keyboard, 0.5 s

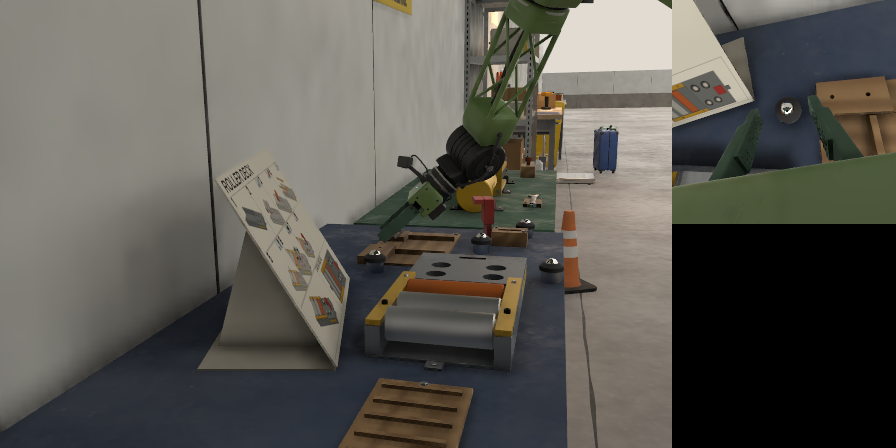R 88 303 1336, -74 67 10, 14 0 99, 60. Base. Camera 384, -1 21 98, 100 3 0

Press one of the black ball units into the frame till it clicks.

> a16 f14 w3
